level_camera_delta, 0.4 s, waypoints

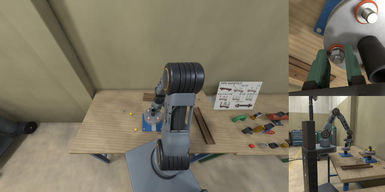R 104 636 439, 0 100 0, -75 -1 -66, 25. Base. Head -21 48. Camera 1610, 0 74 67, 100 0 0

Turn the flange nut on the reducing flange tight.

R500500500500399500500 B500500501
